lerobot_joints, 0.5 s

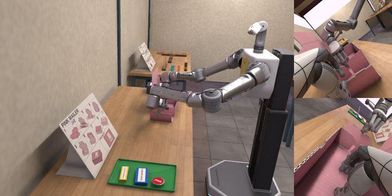R joints 51 28 -47 92 73 -70 -28, 639 -4 19, 0 0 -100, 8 100 0, 42, tips 14 21 134, 24 78 136, 6 81 136, -11 81 132. L joints 55 53 -51 73 135 -70 -81, 660 214 73, -3 -42 -91, 7 90 -42, 4, tips 17 -35 118, 19 -64 124, 7 -47 80, -11 -44 72. Torso joints 688. Base. Camera 523 1815 784, 13 -92 -36, -99 -15 3
{"right_j1.pos": 50.9, "right_j2.pos": 27.7, "right_j3.pos": -47.1, "right_j4.pos": 91.8, "right_j5.pos": 73.5, "right_j6.pos": -70.2, "right_j7.pos": -28.0, "right_grip.pos": 40, "right_thumb_x.pos": 13.8, "right_thumb_y.pos": 21.4, "right_thumb_z.pos": 134.0, "right_index_x.pos": 24.5, "right_index_y.pos": 78.3, "right_index_z.pos": 135.6, "right_middle_x.pos": 6.4, "right_middle_y.pos": 80.7, "right_middle_z.pos": 135.6, "right_ring_x.pos": -11.1, "right_ring_y.pos": 81.1, "right_ring_z.pos": 131.6, "left_j1.pos": 55.1, "left_j2.pos": 53.4, "left_j3.pos": -50.7, "left_j4.pos": 72.9, "left_j5.pos": 134.8, "left_j6.pos": -70.5, "left_j7.pos": -81.0, "left_grip.pos": 4, "left_thumb_x.pos": 17.5, "left_thumb_y.pos": -35.1, "left_thumb_z.pos": 118.2, "left_index_x.pos": 18.7, "left_index_y.pos": -64.3, "left_index_z.pos": 123.9, "left_middle_x.pos": 7.1, "left_middle_y.pos": -47.1, "left_middle_z.pos": 80.4, "left_ring_x.pos": -10.7, "left_ring_y.pos": -43.6, "left_ring_z.pos": 71.5, "t1.pos": 687.7, "forward.pos": 0.0, "left.pos": 0.0, "turn_left.pos": 0.0}

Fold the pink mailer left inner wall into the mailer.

{"right_j1.pos": 50.9, "right_j2.pos": 27.3, "right_j3.pos": -47.6, "right_j4.pos": 90.8, "right_j5.pos": 73.2, "right_j6.pos": -70.1, "right_j7.pos": -28.4, "right_grip.pos": 47, "right_thumb_x.pos": 13.6, "right_thumb_y.pos": 21.5, "right_thumb_z.pos": 134.0, "right_index_x.pos": 25.4, "right_index_y.pos": 89.6, "right_index_z.pos": 136.7, "right_middle_x.pos": 6.4, "right_middle_y.pos": 83.8, "right_middle_z.pos": 137.0, "right_ring_x.pos": -11.1, "right_ring_y.pos": 81.1, "right_ring_z.pos": 131.5, "left_j1.pos": 57.1, "left_j2.pos": 53.6, "left_j3.pos": -55.2, "left_j4.pos": 76.2, "left_j5.pos": 128.2, "left_j6.pos": -67.4, "left_j7.pos": -76.3, "left_grip.pos": 5, "left_thumb_x.pos": 16.2, "left_thumb_y.pos": -31.6, "left_thumb_z.pos": 121.7, "left_index_x.pos": 19.7, "left_index_y.pos": -54.6, "left_index_z.pos": 122.6, "left_middle_x.pos": 7.1, "left_middle_y.pos": -46.4, "left_middle_z.pos": 80.1, "left_ring_x.pos": -11.0, "left_ring_y.pos": -43.6, "left_ring_z.pos": 71.9, "t1.pos": 686.2, "forward.pos": 0.0, "left.pos": 0.2, "turn_left.pos": 0.1}
